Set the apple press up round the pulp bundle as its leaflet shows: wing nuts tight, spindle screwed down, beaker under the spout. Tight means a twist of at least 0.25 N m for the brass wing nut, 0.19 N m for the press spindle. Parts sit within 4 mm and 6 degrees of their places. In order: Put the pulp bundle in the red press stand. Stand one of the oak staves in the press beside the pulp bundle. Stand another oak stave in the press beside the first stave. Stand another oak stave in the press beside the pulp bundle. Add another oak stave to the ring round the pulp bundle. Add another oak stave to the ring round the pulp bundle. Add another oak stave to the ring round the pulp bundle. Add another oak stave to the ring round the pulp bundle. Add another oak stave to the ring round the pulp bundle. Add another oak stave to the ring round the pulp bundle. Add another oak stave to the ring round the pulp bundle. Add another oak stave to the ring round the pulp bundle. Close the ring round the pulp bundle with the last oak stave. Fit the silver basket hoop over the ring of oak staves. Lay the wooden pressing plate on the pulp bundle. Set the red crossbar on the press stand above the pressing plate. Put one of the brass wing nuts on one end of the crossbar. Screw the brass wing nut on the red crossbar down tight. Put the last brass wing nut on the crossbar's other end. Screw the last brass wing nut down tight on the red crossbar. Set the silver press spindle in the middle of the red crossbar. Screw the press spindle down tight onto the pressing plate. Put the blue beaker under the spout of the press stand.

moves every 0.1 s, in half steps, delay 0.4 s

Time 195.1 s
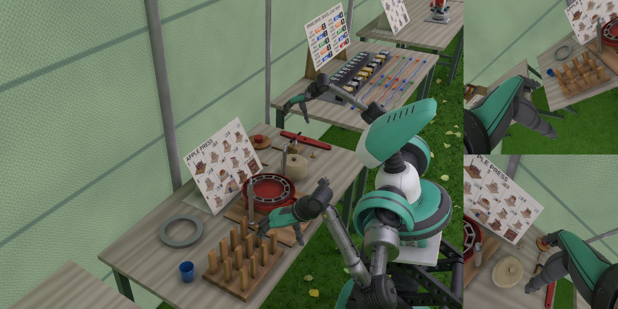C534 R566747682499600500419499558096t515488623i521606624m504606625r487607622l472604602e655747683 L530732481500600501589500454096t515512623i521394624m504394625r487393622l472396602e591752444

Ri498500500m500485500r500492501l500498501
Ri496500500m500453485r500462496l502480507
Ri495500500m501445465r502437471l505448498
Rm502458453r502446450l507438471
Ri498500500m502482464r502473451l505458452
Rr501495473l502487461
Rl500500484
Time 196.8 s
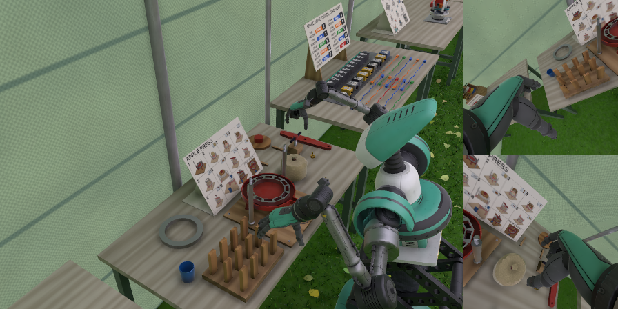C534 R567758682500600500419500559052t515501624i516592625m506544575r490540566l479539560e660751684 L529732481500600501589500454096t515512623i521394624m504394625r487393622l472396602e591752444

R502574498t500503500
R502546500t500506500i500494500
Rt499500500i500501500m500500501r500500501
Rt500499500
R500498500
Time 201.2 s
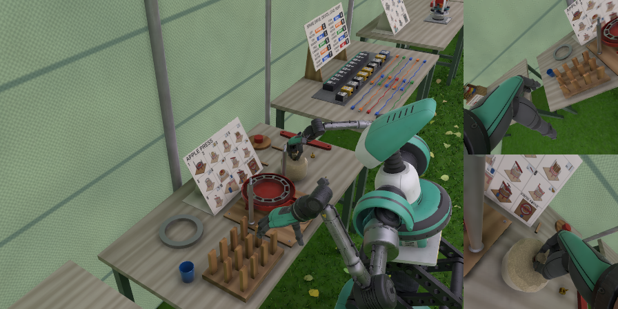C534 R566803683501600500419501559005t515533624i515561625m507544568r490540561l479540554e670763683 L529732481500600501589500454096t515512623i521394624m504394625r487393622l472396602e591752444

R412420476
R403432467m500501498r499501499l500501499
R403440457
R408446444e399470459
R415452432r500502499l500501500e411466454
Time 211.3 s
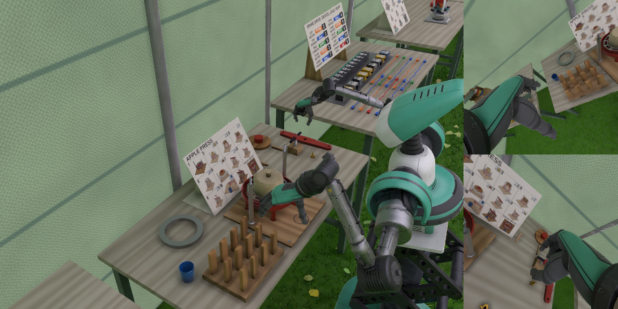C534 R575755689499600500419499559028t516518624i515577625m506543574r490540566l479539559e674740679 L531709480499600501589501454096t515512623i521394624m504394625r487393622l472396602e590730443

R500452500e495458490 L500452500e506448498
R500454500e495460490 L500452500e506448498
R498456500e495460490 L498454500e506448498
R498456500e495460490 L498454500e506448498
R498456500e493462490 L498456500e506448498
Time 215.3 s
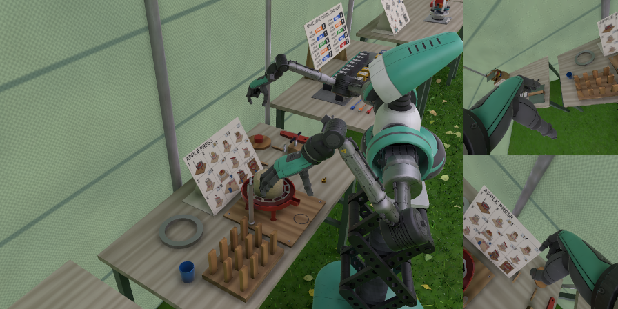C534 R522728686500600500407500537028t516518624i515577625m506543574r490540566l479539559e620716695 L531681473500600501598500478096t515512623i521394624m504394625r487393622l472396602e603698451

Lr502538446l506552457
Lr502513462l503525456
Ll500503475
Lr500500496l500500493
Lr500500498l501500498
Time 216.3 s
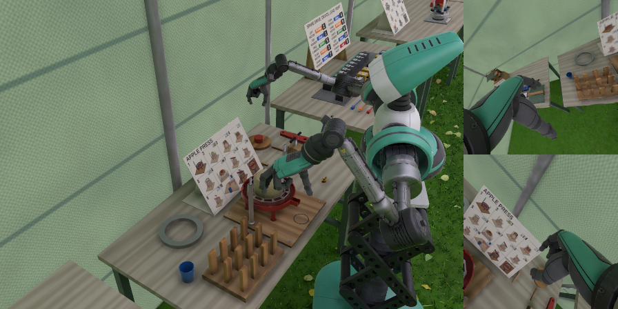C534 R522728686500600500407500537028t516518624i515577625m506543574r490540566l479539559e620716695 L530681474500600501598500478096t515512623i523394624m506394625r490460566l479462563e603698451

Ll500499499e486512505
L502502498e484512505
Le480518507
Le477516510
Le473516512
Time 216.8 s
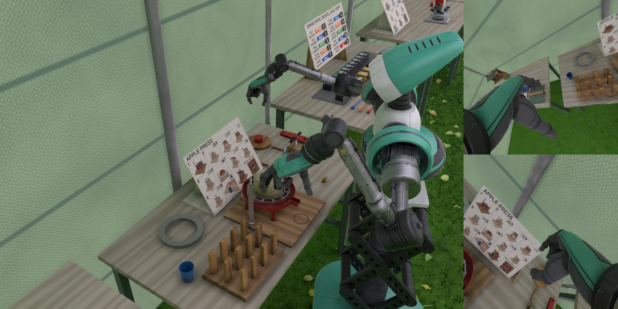C534 R522728686500600500407500537028t516518624i515577625m506543574r490540566l479539559e620715695 L530681474500600501598501478096t515512623i523394624m506394625r490460566l479462560e601700452

Le475516512
hold
hold
hold
hold
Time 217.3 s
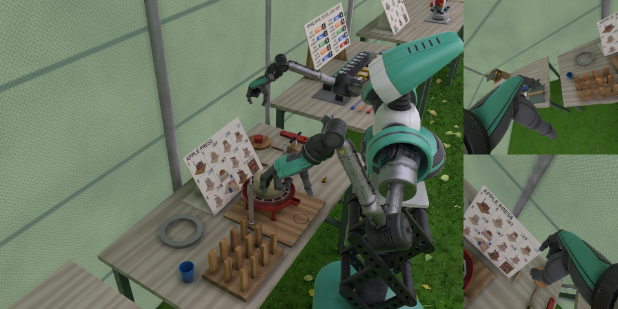C534 R522728686500600500407500537028t516518624i515577625m506543574r490540566l479539559e620716695 L531681474500600501597500478096t515512623i523394624m506394625r490460566l479461560e595704454

L495516514t500498501i501505501m500502500e504512500
L488536533500504500500t500493501i501511501m500508500e504524502
L482558553500506500500t500489501i500514501m500512500e510536501
L478570566500508500500t500488501i500512500m500512500e512532501
L477580574500508500500t500488500i500511500m500512500e512540503
L477582576500510500500t500488500i500511500m500512500
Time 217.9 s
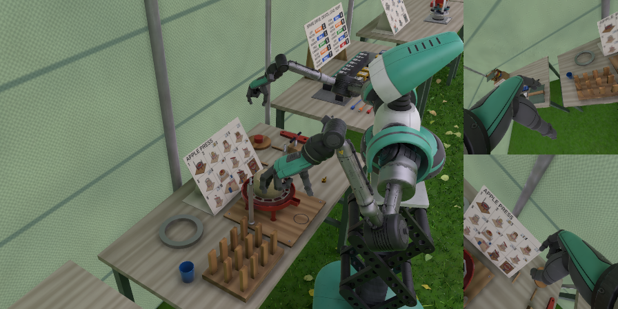C534 R522728686500600500407500537028t516518624i515577625m506543574r490540566l479539559e620716695 L531681474500600501597500478096t515512623i523395624m506394625r490460566l479461560e594705455

L477582574502508500500t500488500i500512500m500512500
L475582574502508500500t500488500i500512500m500512500
R500500500 L475582574500508500500t500489500i500512500m500512500
L477582576500510502500t500490500i500506500m500512500
L477582576500510502500t500491500i500504500m500505500
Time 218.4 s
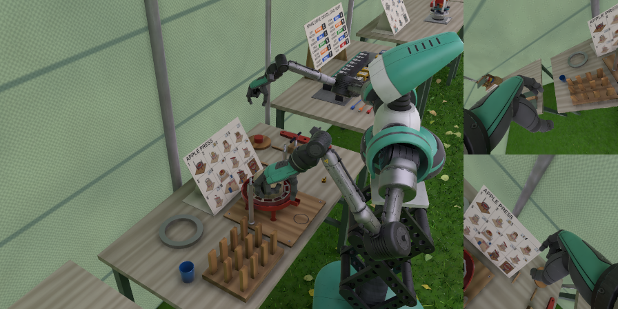C534 R522728686500600500407500537028t516518624i515577625m506543574r490540566l479539559e620716695 L525700490500600500596500471065t515494624i524416626m506413625r490460566l479461560e596714456

L477582576502508502500t500497500i500502500m500504500
L475582574502508500500t500497500e483526519
L475582574502508500500t500497499i500503499m500504499e478534526
L473580574500508502500t500498500i500500499m501501500e474536530
L473582574500508502500i500499500
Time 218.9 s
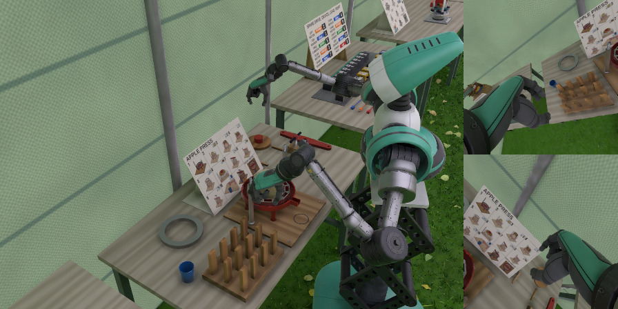C534 R522728686500600500407500537028t516518624i515577625m506543574r490540566l479539559e620716695 L520718507500600500594500465035t515479625i524430626m506429625r490460566l479461560e596721458

L473582576500510502500
L475582576500510502500i500500501m500499500
L475582574500508502500
L475582574500508502500
L473582574500508502500
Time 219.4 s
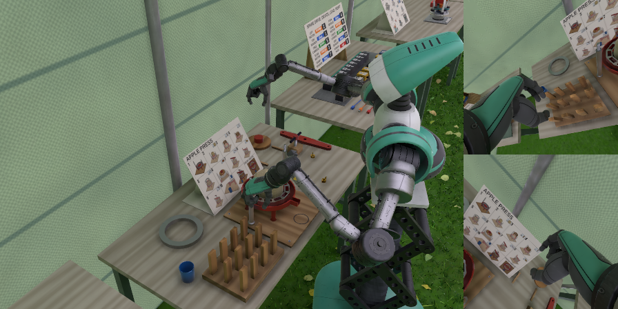C534 R522728686500600500407500537028t516518624i515577625m506543574r490540566l479539559e620716695 L514739526500600500591500458027t515474624i524433625m506433625r490460566l479461560e590728464

L473582574500508502500
L473582574500508500500
L473582574500508502500
L475580572500508502500
L477576568500508502500
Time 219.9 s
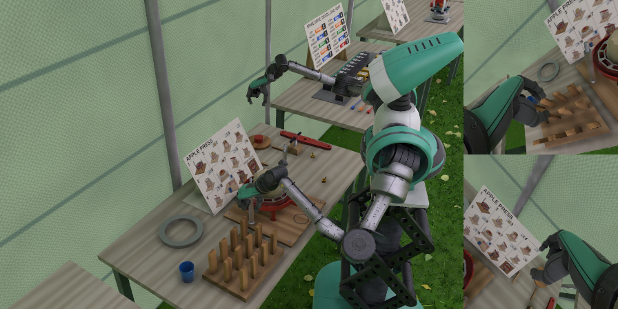C534 R522728686500600500407500537028t516518624i515577625m506543574r490540566l479539559e620716695 L507762547500600500587500451028t515475625i524432626m507431625r490460566l479461560e584740477

L480562554500506502500
L485546539500504502500
L491524521
hold
hold
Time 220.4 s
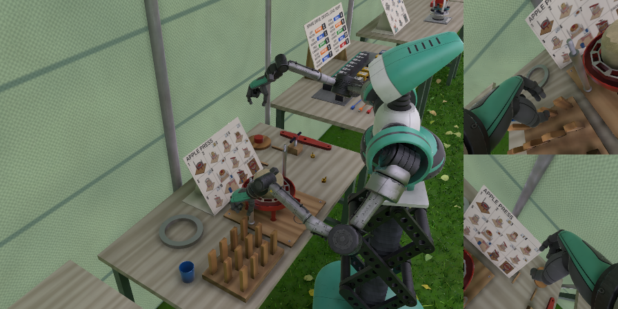C534 R522728686500600500407500537028t516518624i515577625m506543574r490540566l479539559e620716695 L501782565501600500583499444028t515475625i524432626m507431625r490460566l479461560e579748492

L500500498
hold
L502508498
L508522497
L512538495
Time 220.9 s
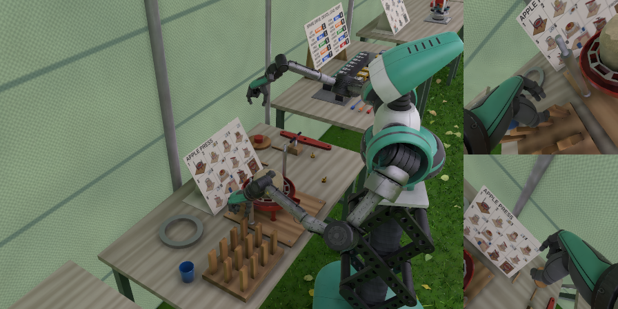C534 R522728686500600500407500537028t516518624i515577625m506543574r490540566l479539559e620716695 L499788571500600500582500443028t515475625i524432626m507431625r490460566l479461560e578750497

L512546495
L508546497
L502542500
L500530500
L500514500
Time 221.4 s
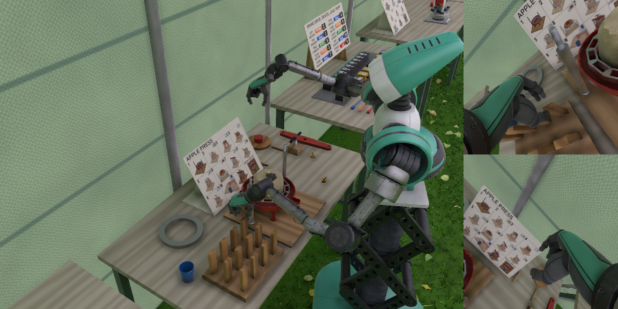C534 R522728686500600500407500537028t516518624i515577625m506543574r490540566l479539559e620716695 L500792570500600500582500443028t515475625i524432626m507431625r490460566l479461560e580751496

hold
hold
hold
hold
Lt500494500i500507500m500505500
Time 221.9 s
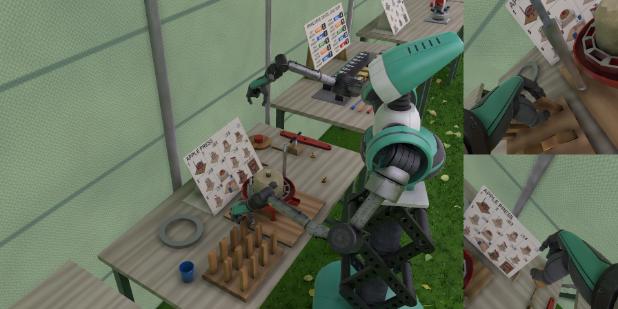C534 R522728686500600500407500537028t516518624i515577625m506543574r490540566l479539559e620716695 L501801570500600500582500443028t515475625i524432626m507431625r490460566l479461560e582753497

hold
Li500507500m500505500
Lt500495500i500507500m500505500
Lt500495500i500507500m500505500
Lt500495500i500507499m500505500
Lt500500499i500502499m500505500
Lt500497499i499504499m500501500
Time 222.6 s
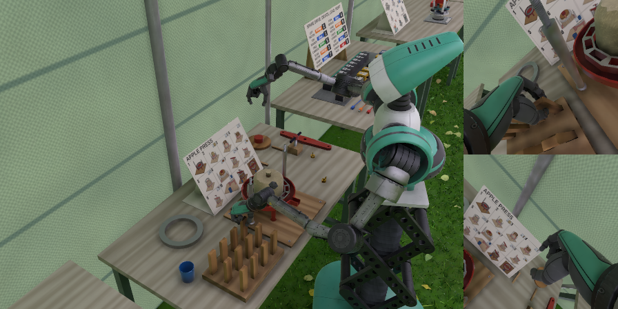C534 R522728686500600500407500537028t516518624i515577625m506543574r490540566l479539559e620716695 L501801570500600500582500443016t515469625i524439626m507437625r490460566l479461560e582753497

Lt501490497i498506498m500502498r500500499l500500499
Lt501483495i498509497m499504497r500500497l501500497
Lt502481494i498510497m499506497
Lr500500497
Li498510496r500500497l501500498
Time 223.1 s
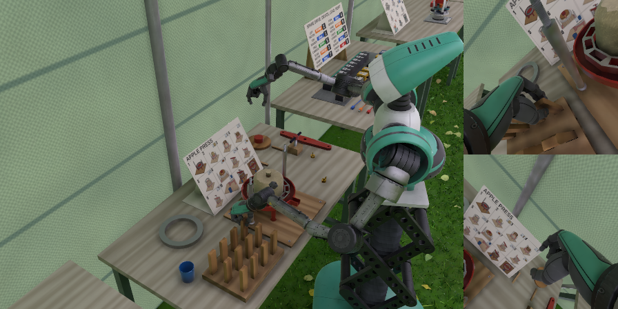C534 R522728686500600500407500537028t516518624i515577625m506543574r490540566l479539559e620716695 L501801570500600500582500443011t515469625i524443626m507442626r490460566l479461560e582753497

Lm500507497l500500498
L500488500r500500497l500500498
L500466500r500500497l500500498
L504436500502504500500
L512412503500510500500r500499498l500499498
L522408506500520498500
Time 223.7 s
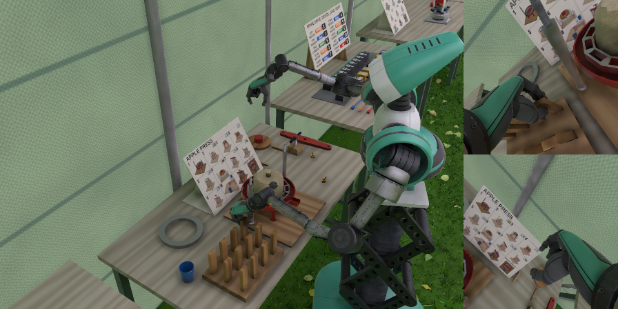C534 R522728686500600500407500537028t516518624i515577625m506543574r490540566l479539559e620716695 L501801570500600500582500443009t515467625i525444626m506442625r490460561l479461555e582753497

L535418516500532498500
L543438519500540498500r499499499l500499499
L544450523500542500500
L540462523500542500500
L536468524500542498500r500499499l500499499
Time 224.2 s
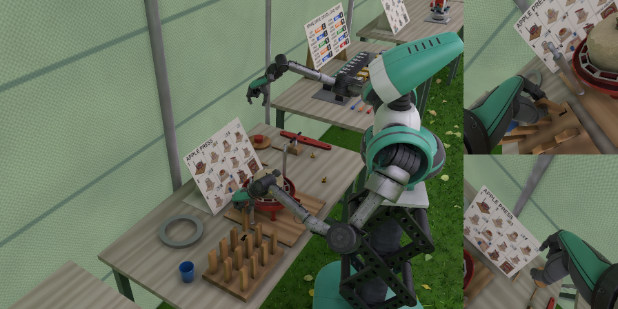C534 R522728686500600500407500537028t516518624i515577625m506543574r490540566l479539559e620716695 L503785571499600500578501438009t515467625i525444626m507442625r490460558l479460553e580749494

L532472526500542498500
L528474528500542498500
L524476530500542500500
L522476531502542500500
L518478533502542500500
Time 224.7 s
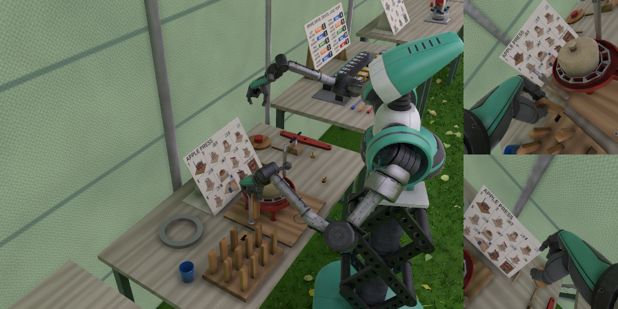C534 R522728686500600500407500537028t516518624i515577625m506543574r490540566l479539559e620716695 L514773576500600500549500413009t515467625i525444626m507442625r490458557l478458551e576745492

L514478533500542498500
L510478535500542498500
L507476538500542500500
L505476540500542500500
L501478540500540500500t504483494r500499499
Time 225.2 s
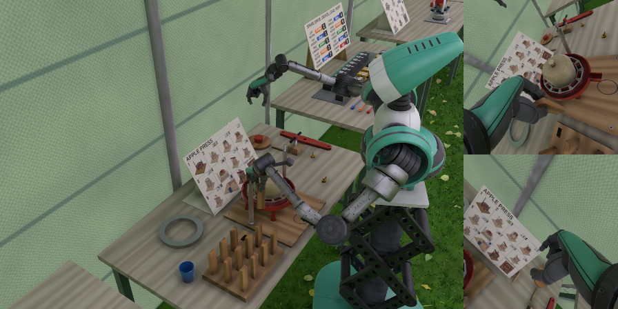C534 R522728686500600500407500537028t516518624i515577625m506543574r490540566l479539559e620716695 L519767584500600501514501401009t515467625i525444626m507442625r490458556l478458551e571743496

L497478540500540500500
L493478543500542500500
L489476543500542500500
L485478545500540500500
L485480541500534500500
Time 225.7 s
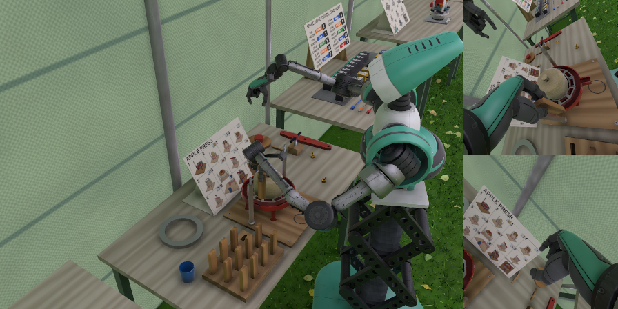C534 R522728686500600500407500537028t516518624i515577625m506543574r490540566l479539559e620716695 L521761594500600500478500402009t515467624i525444626m507442625r490458556l478458551e564738508

L488482533502528500500
L493488521500518502500
L497494508500508502500
hold
hold
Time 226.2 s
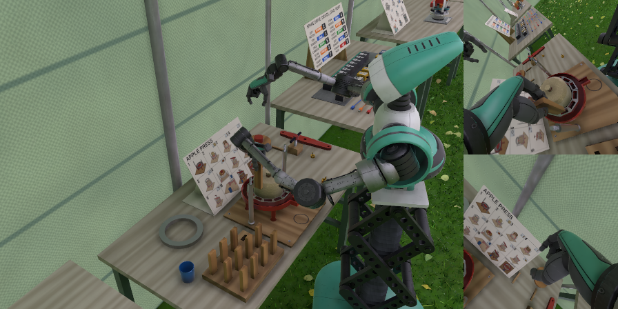C534 R522728686500600500407500537028t516518624i515577625m506543574r490540566l479539559e620716695 L518757604501600500449500414009t515467624i525444626m507442625r490457556l478458551e557729525

hold
L504512504500496500500
L509526507500492500500
L508552505
L504568500
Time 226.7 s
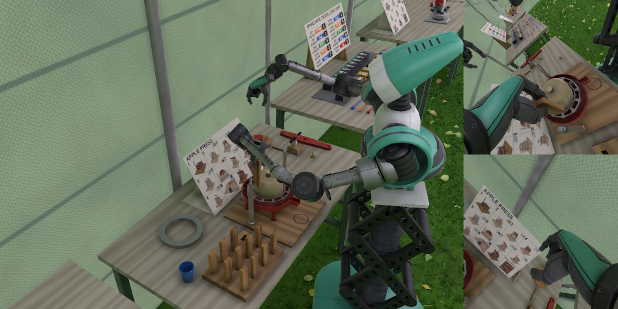C534 R522728686500600500407500537028t516518624i515577625m506543574r490540566l479539559e620716695 L517755606500600501442500418009t515467624i525444626m507442625r490457556l478458551e556726530

L500574498
L500562500
L500544500
L502530500
L500522500
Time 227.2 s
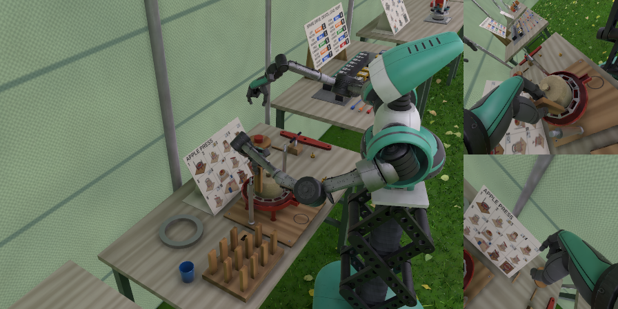C534 R522728686500600500407500537028t516518624i515577625m506543574r490540566l479539559e620716695 L518766607500600500445500416009t515467624i525444626m507442625r490457556l478458551e558730529

L500522500
L500524500
L502524500
hold
L500504500
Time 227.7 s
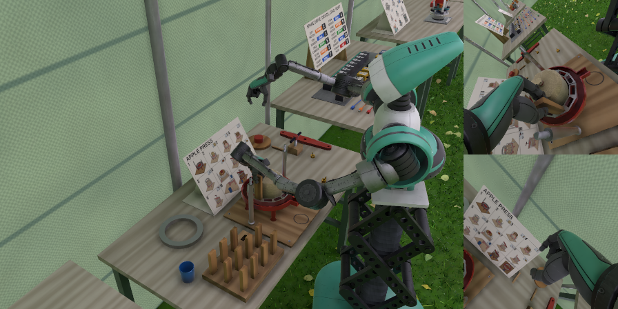C534 R522728686500600500407500537028t516518624i515577625m506543574r490540566l479539559e620716695 L518776607500600500445500416009t515467624i525444626m507442625r490457556l478458551e560734530

hold
L500500500
hold
Lt501491498i499505499m500503499
L500502500t501500500i500501500m500501500
Lt500501500i500499500m500499500
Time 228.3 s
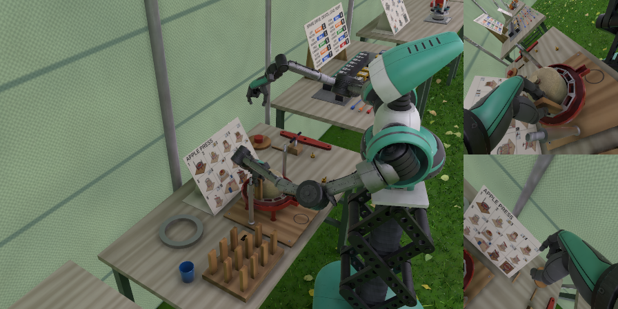C534 R522728686500600500407500537028t516518624i515577625m506543574r490540566l479539559e620716695 L518780607500600500445500416009t516467624i525444626m507442625r490457556l478458551e560735530

Lt500501500i500498500m500498500
L500500500t500501500i500497500m500497500
L500498500t500502500i500497500m500497500
L500484500t500508499i499489499m500492500r500501504l501502502
L500460500t500506500i499491499l500501503
L500432496500498500500t500504500r500502507l501502506
L497408492500494500500r500501504l500501504
L491406483500486500500e484474473
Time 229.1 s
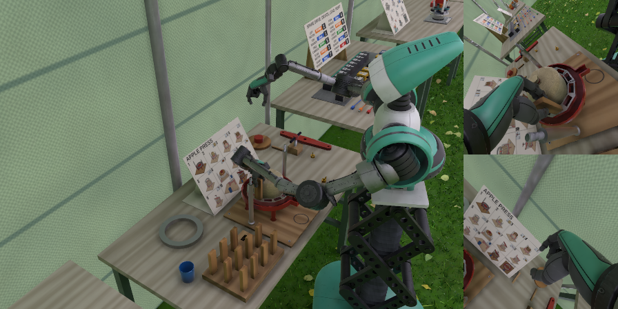C534 R522728686500600500407500537028t516518624i515577625m506543574r490540566l479539559e620716695 L518780607500600500445500416015t515469625i525440626m507439625r490457556l478458551e560735530

L484420469500474500500r500500502l500500502
L479448457500464498500r500500502
L477472451500460498500r500500502
L477490451500460498500r500500502l501500501
L477500453500460500500
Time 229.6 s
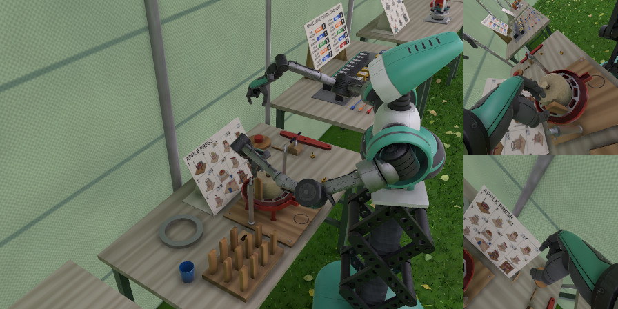C534 R522728686500600500407500537028t516518624i515577625m506543574r490540566l479539559e620716695 L518766606500600501448500415029t515475625i524431625m507432625r490459562l478460557e558731527

L477504455500460500500l500500501
L477508453500460500500
L477512453500460500500
L475516454500460500500
L477518453500462500500
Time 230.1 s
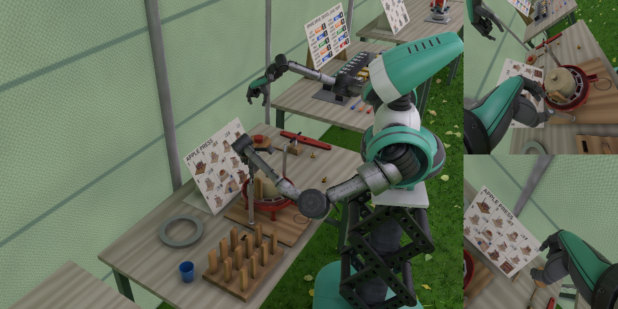C534 R522728686500600500407500537028t516518624i515577625m506543574r490540566l479539559e620716695 L511756595500600501480501402029t515475625i524431625m507432625r490459565l479460559e559732514

L477518453500462500500
L477520453500460500500
L477522453500460500500
L477522453498460500500
L477524453498460500500
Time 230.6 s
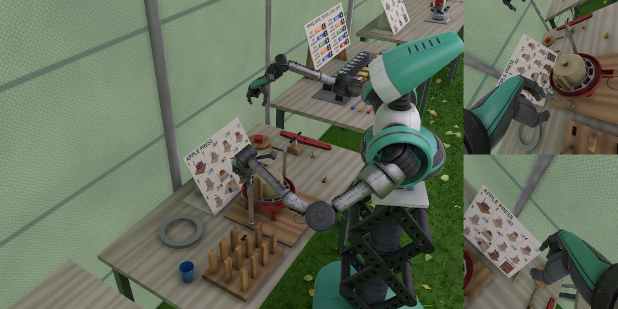C534 R522728686500600500407500537028t516518624i515577625m506543574r490540566l479539559e620716695 L506759584500600501511501401029t515475625i524431625m507432625r490459566l478460559e563736503

L475530454500460500500
L475534454500460500500
L477540453500460500500
L477548453498460500500
L479566455500462500500
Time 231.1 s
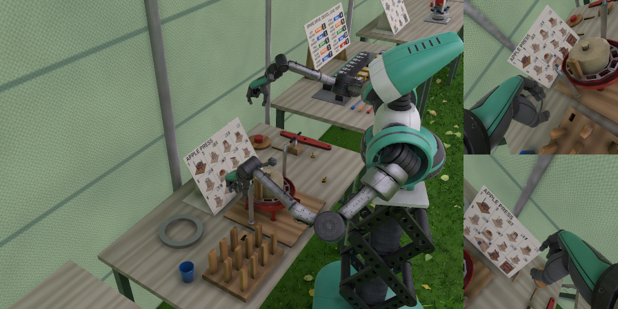C534 R522728686500600500407500537028t516518624i515577625m506543574r490540566l479539559e620716695 L499765571500600500547500412029t515475625i524431625m507432625r490459566l478460559e569739495

L479584459500466502500
L484596469500474502500
L491596485
L498586496498496500500
L500568500
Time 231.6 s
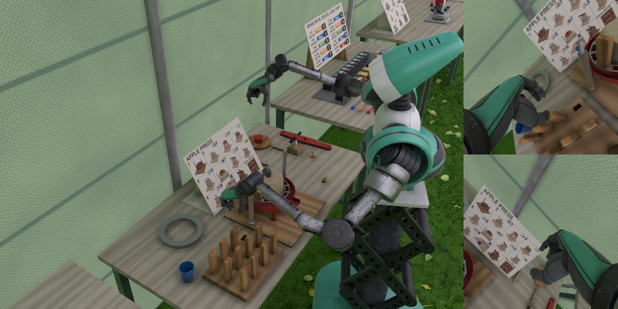C534 R522728686500600500407500537028t516518624i515577625m506543574r490540566l479539559e620716695 L493776560501600500574500433029t515475625i524431625m507432625r490459566l478460559e574742490

L502544502
L502520500
hold
hold
hold
